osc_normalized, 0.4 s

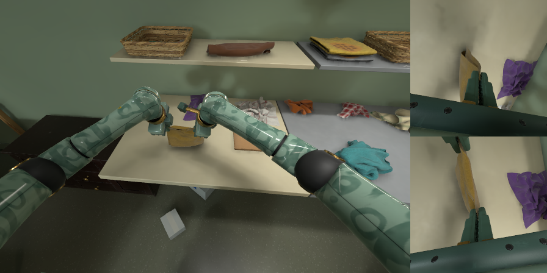R 603 91 964, 43 35 -83, 88 2 47, 3. L 597 211 965, 48 -1 -88, 88 1 48, 4. Base. Head 6 46. Camera 135 8 1408, 69 7 -72, 10 -99 0

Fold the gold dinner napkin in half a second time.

[-0.193, -0.004, -0.043, 0.002, -0.005, -0.002, 0.92, -0.191, -0.002, -0.045, -0.001, -0.014, 0.001, 0.96, 0.000, 0.000, 0.000, 0.000, 0.000]
